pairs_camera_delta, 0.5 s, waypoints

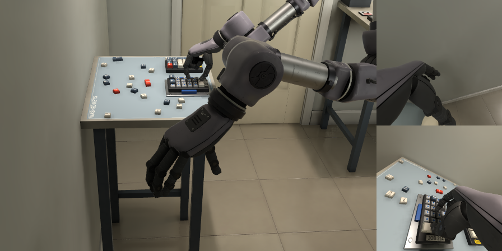R 25 -165 1553, -16 87 46, -95 -26 16, 16, tips 15 26 123, 23 70 126, 5 43 74, -11 40 66, -27 38 59. L -5 86 809, -4 86 51, 94 -15 32, 96, tips 15 12 123, 26 -105 124, 5 -106 125, -16 -106 122, -40 -102 103. Base. Camera 700, 4 -86 -51

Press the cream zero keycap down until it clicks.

R: position x=-4 y=-5 z=-3 rotation rx=+1.0 ry=+0.1 rz=-0.1 grip=+7 thumb thumb_x=+0 thumb_y=-7 thumb_z=+2 index index_x=+0 index_y=+0 index_z=+0 middle middle_x=+0 middle_y=+0 middle_z=+0 ring ring_x=+0 ring_y=+1 ring_z=+0 little little_x=+0 little_y=+0 little_z=+0 | L: position x=+0 y=+0 z=-1 | base forward=+0 left=+0 turn_left=+0.0
